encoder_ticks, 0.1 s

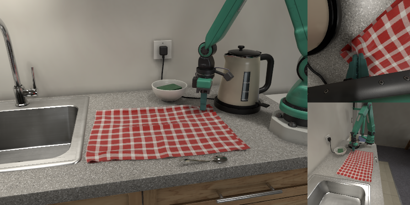R joints -4 20 133 27 -13, 323 21 21, 0 0 -100, -29 96 0, 2. Camera -6 842 400, 52 -76 -38, -83 -56 -1
2006,2273,3561,2358,1900,2

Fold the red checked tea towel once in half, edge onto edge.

2006,2275,3561,2356,1922,0
